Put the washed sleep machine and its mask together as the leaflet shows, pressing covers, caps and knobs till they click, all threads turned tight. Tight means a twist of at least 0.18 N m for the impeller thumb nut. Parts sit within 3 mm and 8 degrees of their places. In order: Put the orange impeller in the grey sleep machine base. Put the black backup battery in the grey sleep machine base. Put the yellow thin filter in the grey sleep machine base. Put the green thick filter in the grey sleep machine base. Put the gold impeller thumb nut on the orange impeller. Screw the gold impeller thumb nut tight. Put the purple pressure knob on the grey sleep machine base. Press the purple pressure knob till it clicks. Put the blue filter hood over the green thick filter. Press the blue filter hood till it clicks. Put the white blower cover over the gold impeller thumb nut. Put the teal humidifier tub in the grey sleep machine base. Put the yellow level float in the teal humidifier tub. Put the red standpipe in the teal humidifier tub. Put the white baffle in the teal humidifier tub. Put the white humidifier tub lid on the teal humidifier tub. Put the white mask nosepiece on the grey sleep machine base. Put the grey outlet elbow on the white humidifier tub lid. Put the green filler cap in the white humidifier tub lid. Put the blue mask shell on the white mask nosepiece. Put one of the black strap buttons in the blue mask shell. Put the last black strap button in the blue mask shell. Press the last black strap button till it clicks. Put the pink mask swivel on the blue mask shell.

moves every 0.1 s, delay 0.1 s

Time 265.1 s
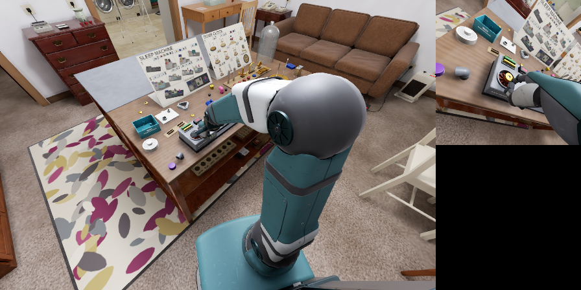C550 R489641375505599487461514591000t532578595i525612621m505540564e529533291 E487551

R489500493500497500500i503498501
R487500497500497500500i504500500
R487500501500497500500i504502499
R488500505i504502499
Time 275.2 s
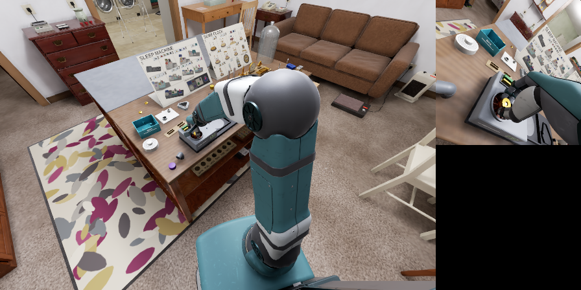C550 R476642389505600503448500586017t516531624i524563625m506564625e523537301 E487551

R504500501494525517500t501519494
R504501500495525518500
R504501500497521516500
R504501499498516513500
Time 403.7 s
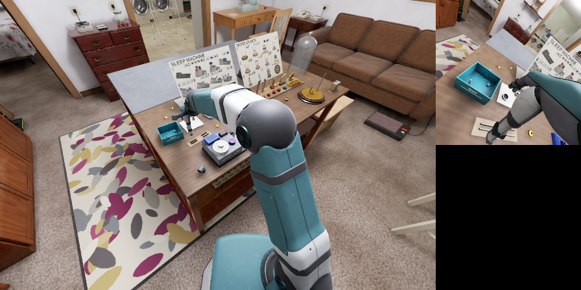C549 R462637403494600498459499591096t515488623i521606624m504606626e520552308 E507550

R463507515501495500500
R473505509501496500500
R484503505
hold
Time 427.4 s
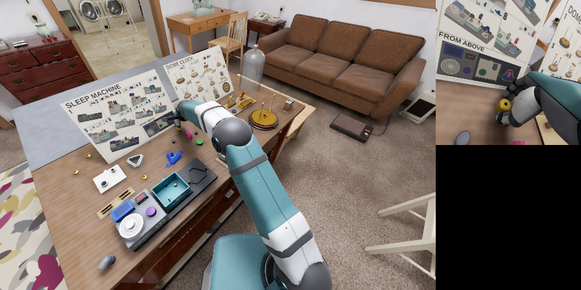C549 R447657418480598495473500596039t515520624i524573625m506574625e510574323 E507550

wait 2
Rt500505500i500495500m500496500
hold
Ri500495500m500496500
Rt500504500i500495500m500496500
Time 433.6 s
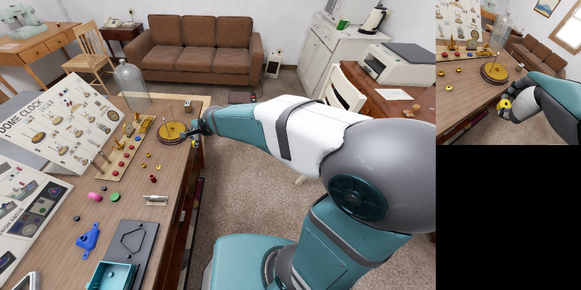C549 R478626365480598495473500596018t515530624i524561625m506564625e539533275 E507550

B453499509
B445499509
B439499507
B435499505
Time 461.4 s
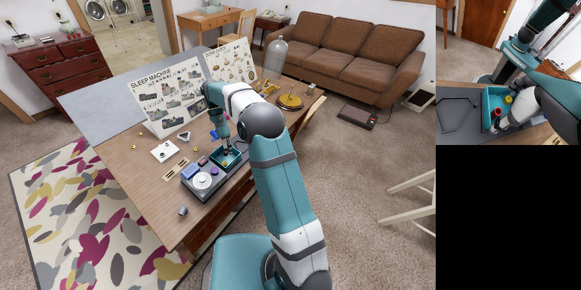C549 R511638373517599501515499401077t515500626i523597627m506589628e525562320 E507550

hold
Rt500498500
hold
hold
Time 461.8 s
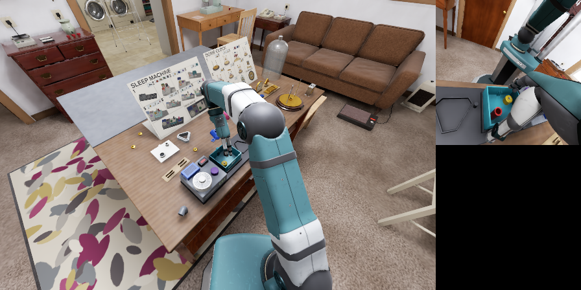C549 R511638373517599501515499401096t516489623i521605624m504606625e525562320 E507550

hold
R503499501502503499500t500517501i500488501m500487500
R507498503505508497500
R511497504509514494500t500514500i500487500m500487500
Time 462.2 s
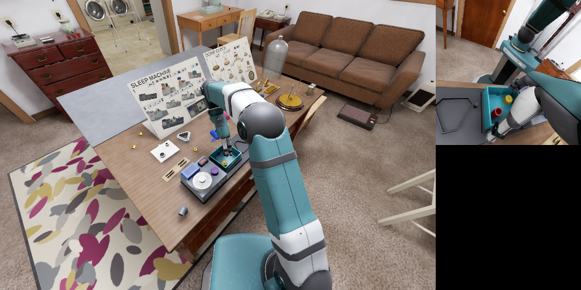C549 R511638373517598502513500401096t516491624i521602625m504603625e525561320 E507550

R514496506511519492500t500512500i500489500m500488500
R517494507513524490500t499514500i500488500m500488500
R519493507515527490500t500514500i500488500m500488500
R519493506515529490500t500511500i500489500m500488500
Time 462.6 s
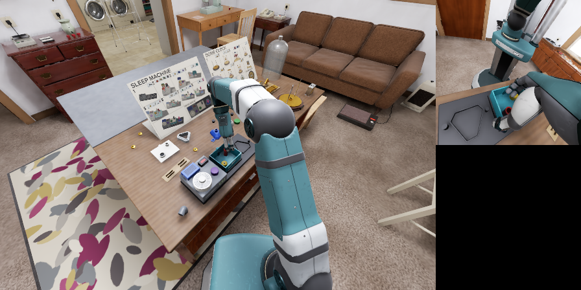C549 R518636376531595511487515402059t515511624i521585626m504585625e529558318 E507550

R519492505514529491500t500509500i500488500m500488500
R518492505514529492500t500509500i500488500m500488500
R518492505514530493500t500499500i500498500m499500500
R517491505513531494500t500505499i500496499m500498500
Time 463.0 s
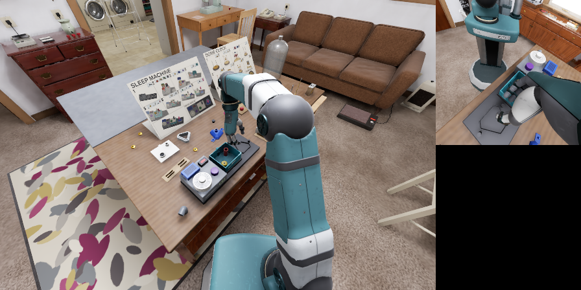C549 R527632379549586513451539422032t515524624i521570626m504570625e534552314 E507550

R516490505513531495500t500503500i500497500m500496500
R515491504513531496500t500503500m500495500
R515490504512532496500t500499500i501500500m500499500
R515490505512532497500t500507499i500495499m500498500
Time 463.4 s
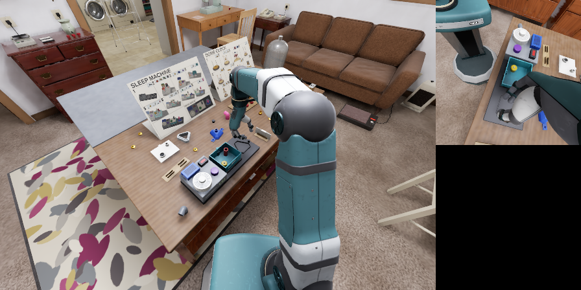C549 R534628381560580504427556461024t515527624i521566625m504567625e538548309 E507550

R514490505512532498500t500502500i500499500m500499500
R513490504512531499500t500504499i500497499m500498499
R513491506512531500500t500498501i500502501m500499500
R512496507511532501500i500502500
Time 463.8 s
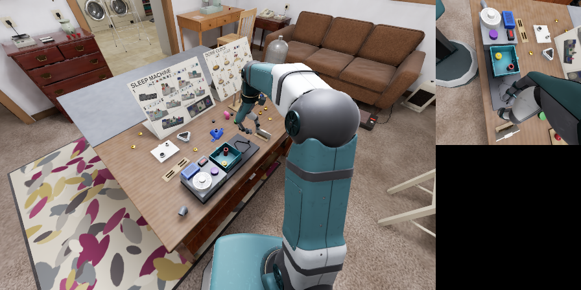C549 R540624382560579488421561509019t515530624i521564625m504565625e542544304 E507550

R512501507511532502500m500500501
R512507507511532503500
R512512507512532504500
R512515509512532505500
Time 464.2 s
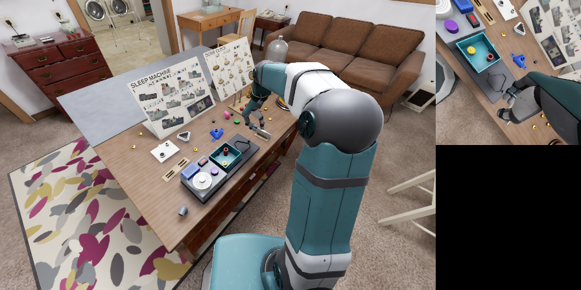C549 R545624385548584475435553554022t515528625i521565625m504565626e545542300 E507550

R512515509512531506500
R513515509512531507500
R513513509512531508500
R513512510512530509500
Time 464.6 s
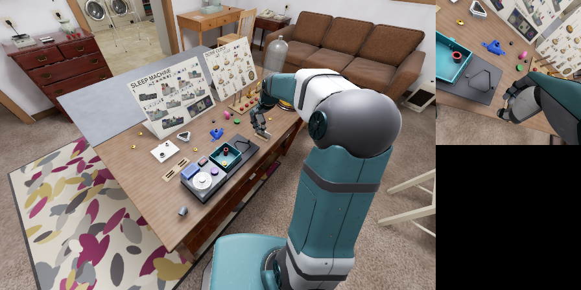C549 R549631388527592472465536586022t515528625i521566625m504565626e548540297 E507550

R514511511512530510500
R515509511513529511500
R516508510513529512500
R517506509513528513500
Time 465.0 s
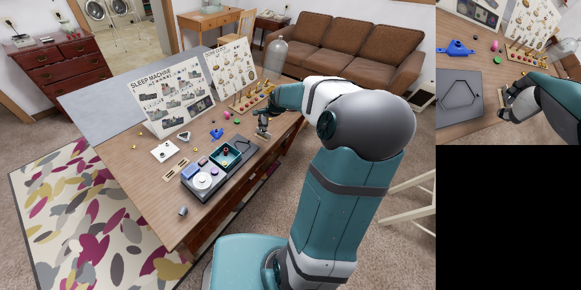C549 R554636393501598483504517598022t515528625i521566625m504565626e550539295 E507550

R517505510513528513500
R518503510514527514500
R519502509514526515500
R519501507513524514500
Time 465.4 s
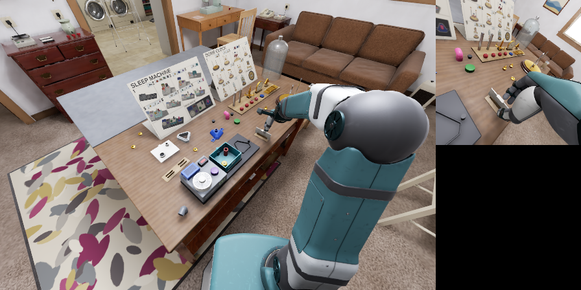C549 R560638399478597506543503590022t515528625i521566625m504565626e552539294 E507550

R518500505512520513500
R514500503509515510500
R509499502506510507500
R505500501
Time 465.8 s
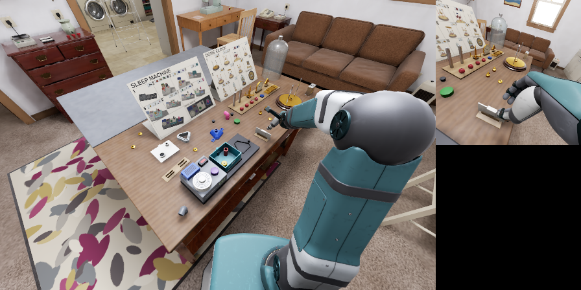C549 R566638402466589531567500574022t515528625i521566625m504565626e554539294 E507550

hold
hold
hold
R500500499501500500500
hold
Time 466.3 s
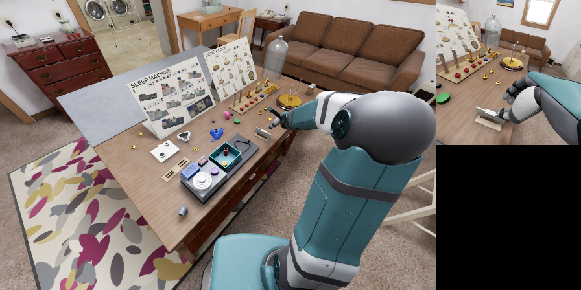C549 R568638403465587534570500571022t515528625i521566625m504565626e555539294 E507550

R500500500500500500500
hold
hold
R498503502500499500500
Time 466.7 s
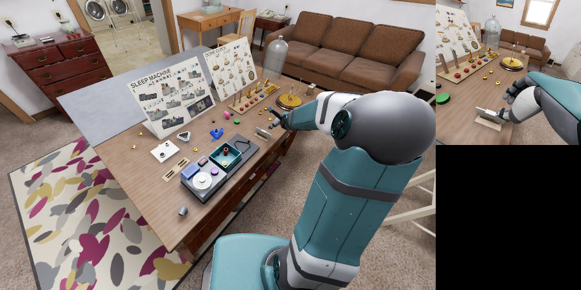C549 R568638403465587535570500571022t515528625i521566625m504565626e555539294 E507550

R495507505499498499500
R491513508499497499500
R488518510499496499500
R488521510499496499500
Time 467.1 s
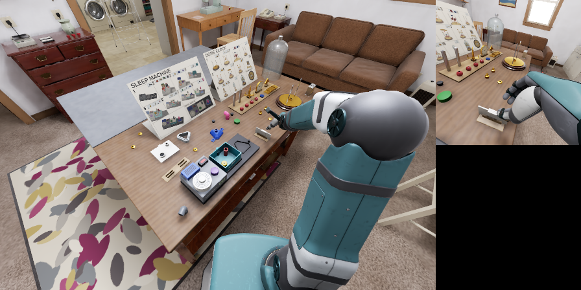C549 R566641405465587533568500573022t515528625i521566625m504565626e555541297 E507550

R490521508499497499500
R494518505500498499500
R497515502
R499510501
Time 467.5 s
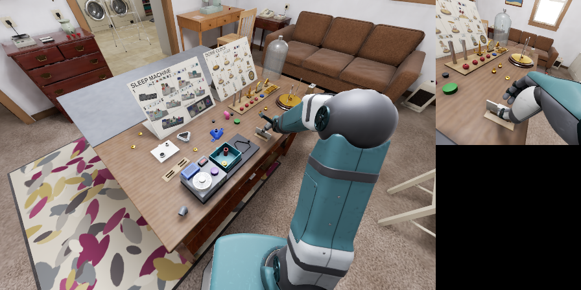C549 R562650408464588530565500576022t515528625i521566625m504565626e554544304 E507550

R499506500500500500500
R500503500
hold
R500500500
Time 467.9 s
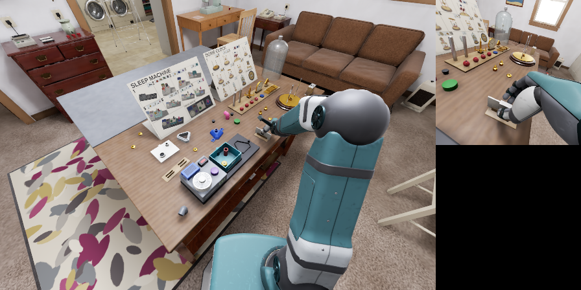C549 R561653408464588530565500576022t515528625i521566625m504565626e555546306 E507550

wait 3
Rt500506500i500496501m500494500
hold
Rt500506500i500495500m500494500
Rt500505500i500493500m500494500
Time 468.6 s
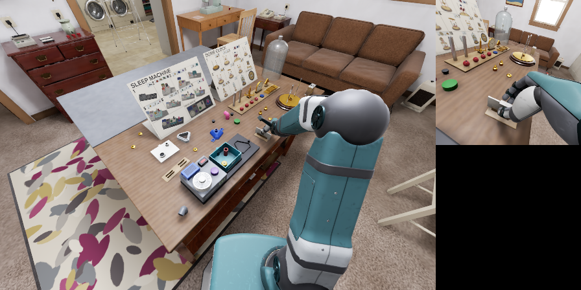C549 R561653408464588530565500576015t515532625i521563626m504561626e555546306 E507550

Rt500505500i500493500m500494500
Ri500493499m500498499
Rt500503499i500497499m500498499
Rt501510497i500495498m500496498
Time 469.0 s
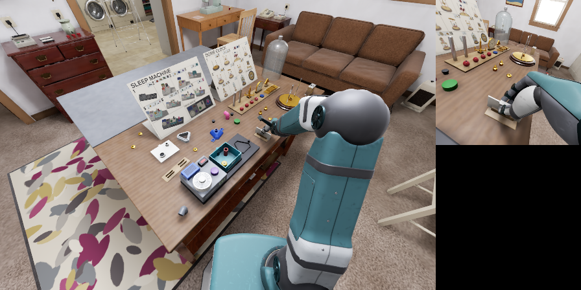C549 R561653408464588530565500576007t515535625i521557626m504556626e555546306 E507550

Rt501516494i499491496m500494497
Rt502519493i499488496m501493497
hold
Ri499488495
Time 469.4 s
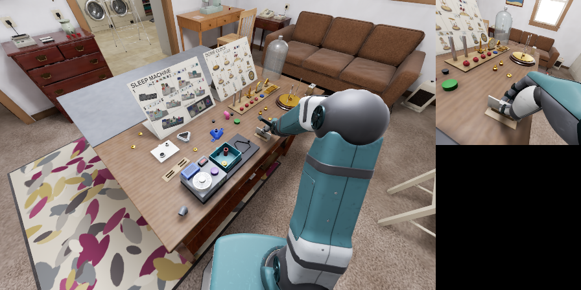C549 R561653408464588530565500576005t515536625i521556626m504556626e555546306 E507550

hold
Ri499489495
hold
R500498500
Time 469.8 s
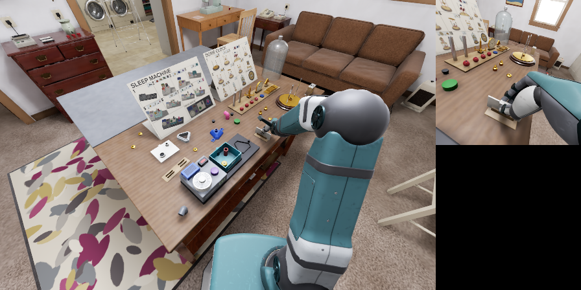C549 R561653408464588530565500576005t515536625i521556625m505556626e555546306 E507550

R500496500
R499491500
R498484501
R493480503500498500500
